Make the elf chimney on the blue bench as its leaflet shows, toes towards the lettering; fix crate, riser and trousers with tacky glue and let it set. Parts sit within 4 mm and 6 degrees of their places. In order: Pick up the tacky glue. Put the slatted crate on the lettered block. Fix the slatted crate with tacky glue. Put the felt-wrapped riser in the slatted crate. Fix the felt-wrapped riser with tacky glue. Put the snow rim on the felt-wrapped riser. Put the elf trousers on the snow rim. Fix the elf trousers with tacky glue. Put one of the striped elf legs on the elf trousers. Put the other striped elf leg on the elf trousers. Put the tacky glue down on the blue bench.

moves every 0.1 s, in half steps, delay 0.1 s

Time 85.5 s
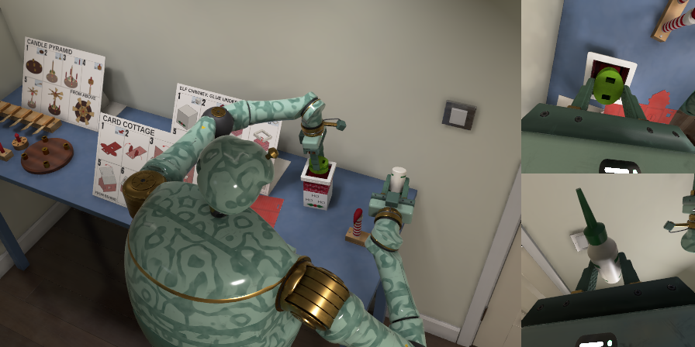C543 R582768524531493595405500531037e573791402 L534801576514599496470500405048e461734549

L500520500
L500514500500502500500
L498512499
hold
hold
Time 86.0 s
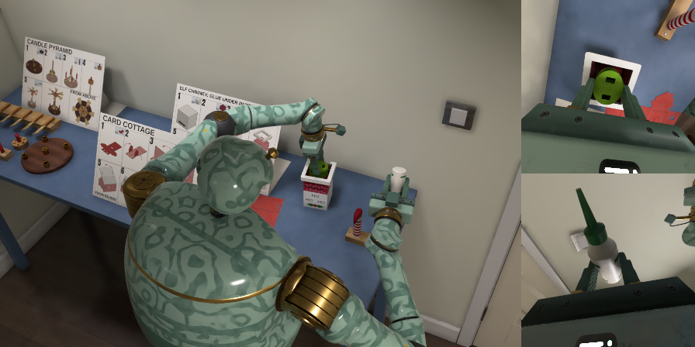C543 R582768524531493595405500531037e573791402 L534805576514599496469500405048e462737548

hold
L498502499499500502518
hold
hold
R498498499
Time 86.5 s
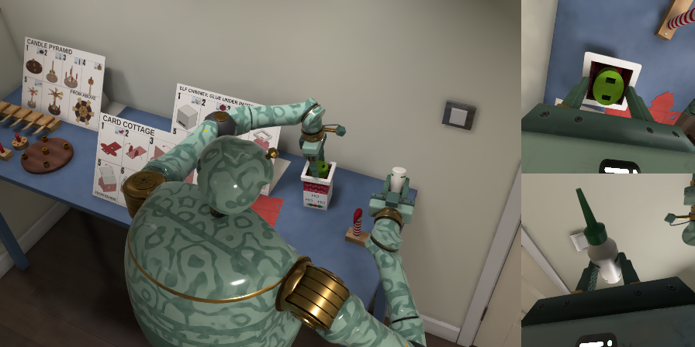C543 R582768524531493595405500531037e573791402 L534806576513599496469500405066e462737548

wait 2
L498470499
L498442496499500497500
L504438476498498492500
L513456451495498485500
L524480423494498477500
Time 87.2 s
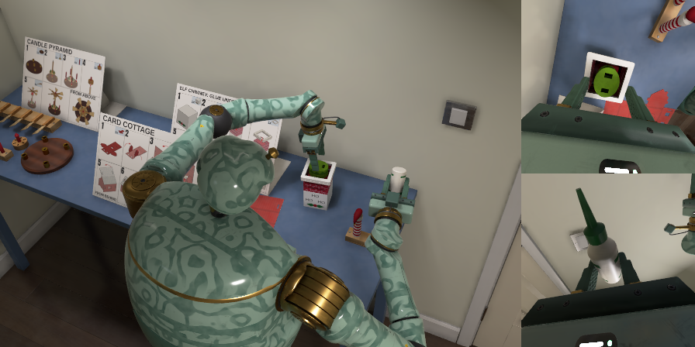C543 R582768524531493595405500531037e573791402 L534797574516599495469500405066e459732550

L532500402491498470487
L536518392490498465500
L536530397489498462500
L531550408487498461500
L526570424486498462500
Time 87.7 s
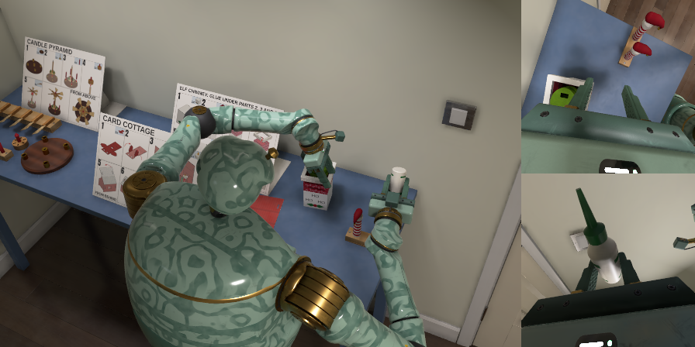C543 R582768524531493595405500531037e573791402 L542798551541591489472501404053e447738554

L521580442488498466500
L515578458491498470500
L511564469494498477500
L505546477496498483500
L503524488499500490500
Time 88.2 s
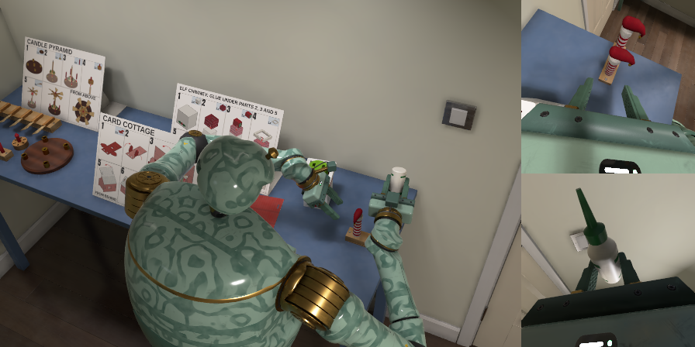C543 R582768524531493595405500531037e573791402 L547815536564575483474500403053e441758552

hold
hold
hold
hold
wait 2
L525516495
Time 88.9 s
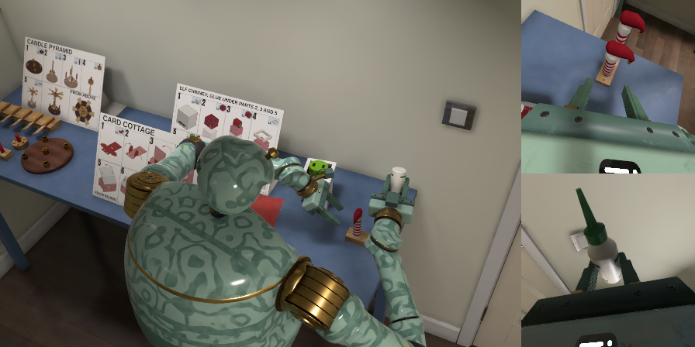C543 R582768524531493595405500531037e573791402 L548818535567572482474500403053e440762551

L547532490
L555538488
L548532488500498500500
L540528490
L534522491
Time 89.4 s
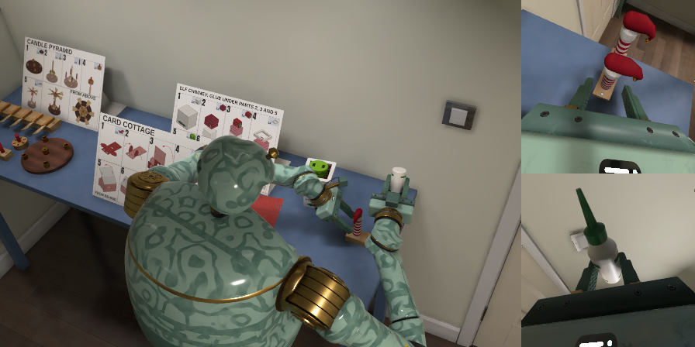C543 R582768524531493595405500531037e573791402 L559826533567572482474500403053e451766546

L520514494
L508504498
hold
hold
L498500499500500500460
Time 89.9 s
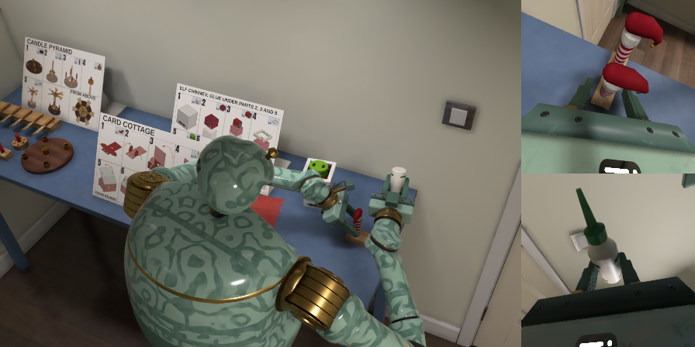C543 R582768524531493595405500531037e573791402 L563828532567572482475500403053e456768542

hold
hold
hold
L500498500
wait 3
L498484499
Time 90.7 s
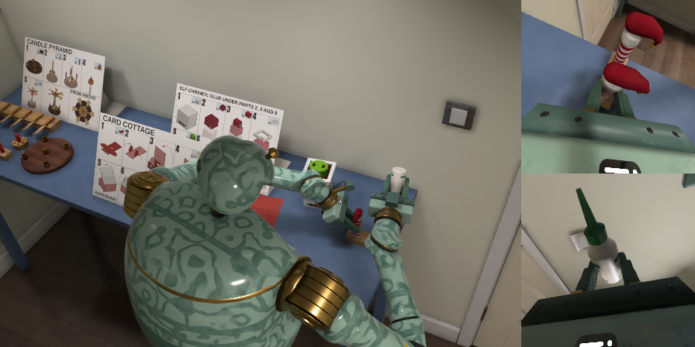C543 R582768524531493595405500531037e573791402 L563828532567572482475500403022e456768542

L498470499
L500460500
L499456502
L493442507
L483432515500498500500
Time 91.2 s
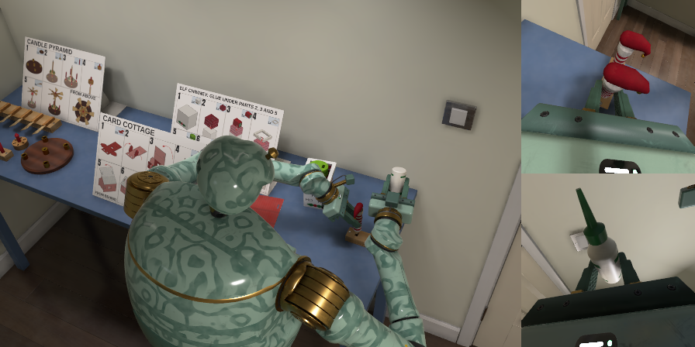C543 R582768524531493595405500531037e573791402 L562821532567572483475500403022e455764545

L465426532500494500500
L450426548500492500500
L441426557498492499500
L439428558498492499500
L439430558500490500500
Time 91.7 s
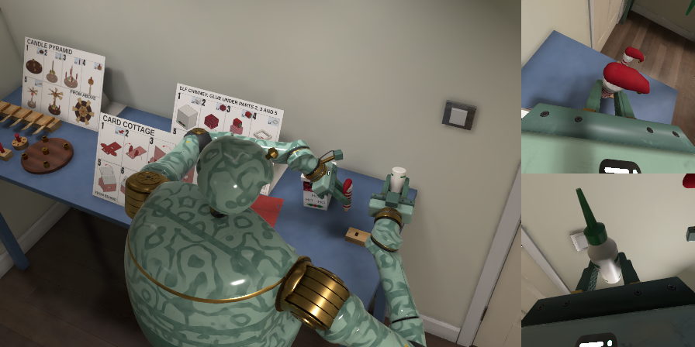C543 R582768524531493595405500531037e573791402 L554805540568572486479501402022e443754553

L439432558500490500500
L438446560499492502500
L440464559499494502500
L450480548500494500500
L463492535
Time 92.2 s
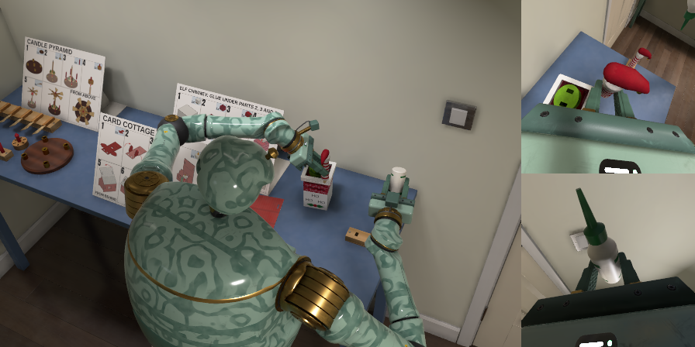C543 R582768524531493595405500531037e573791402 L537788557569572491487500401022e427745557

L481498519500498500500
L493498507
hold
hold
hold
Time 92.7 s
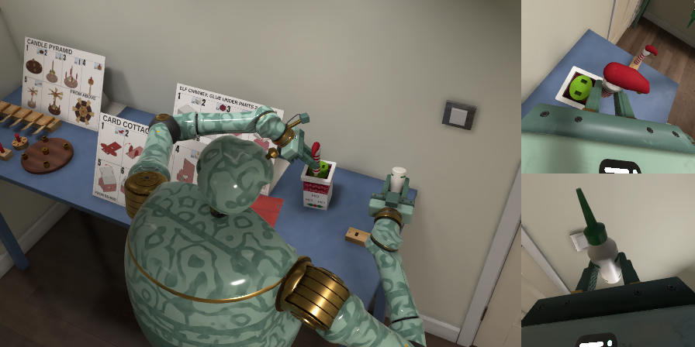C543 R582768524531493595405500531037e573791402 L532787562569572493489500401022e422745557

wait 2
L513502525500498500500
L523502548
L530502557500498500500
L526502552
L516504534
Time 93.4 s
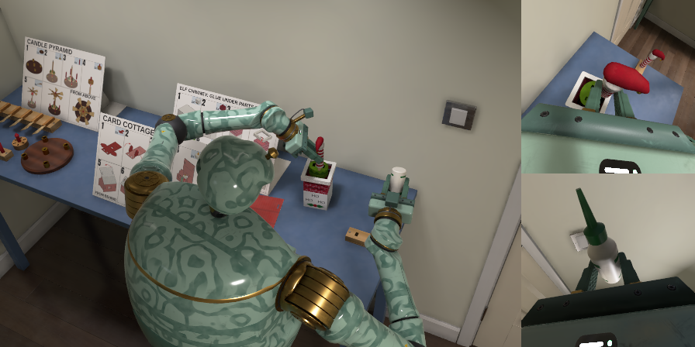C543 R582768524531493595405500531037e573791402 L536788570569572493490500400022e428745557

L508506517
L501504506
hold
hold
hold
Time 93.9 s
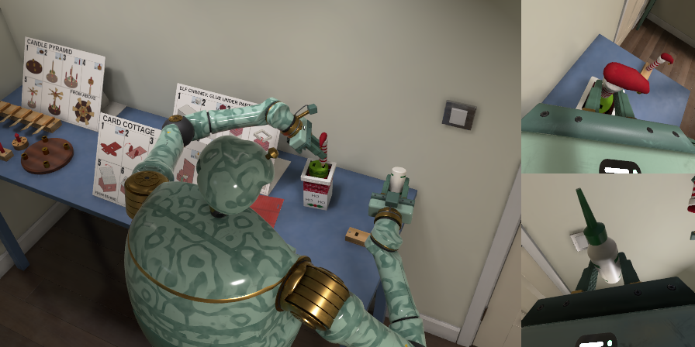C543 R582768524531493595405500531037e573791402 L539789575569572494491500400022e431746556

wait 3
L501502498
L504506498
L504510498
L500510500
L498510499
L498510499
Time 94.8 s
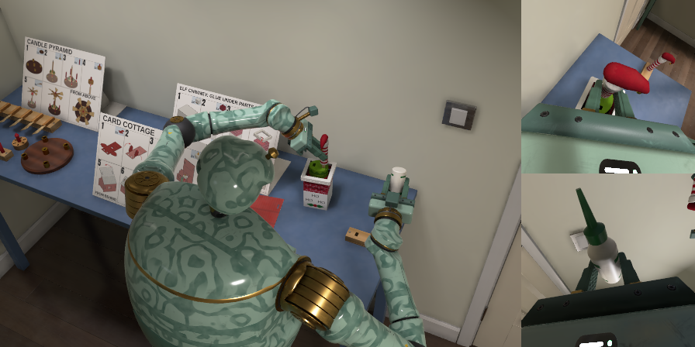C543 R582768524531493595405500531037e573791402 L539791575569572494491500400022e432747556

hold
hold
hold
L498504499
L498512499
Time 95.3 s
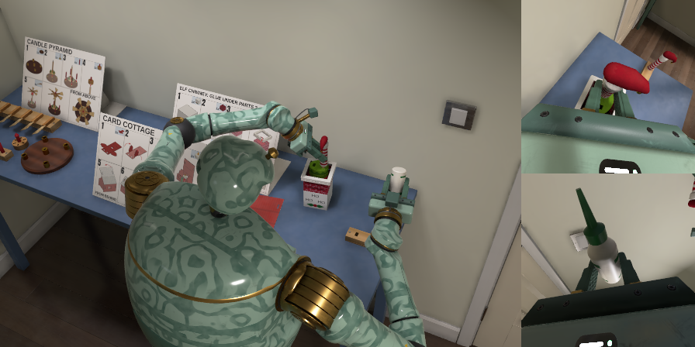C543 R582768524531493595405500531037e573791402 L539792575569572494491500400022e432748556

L500516500
L500512500
L500506500
hold
hold
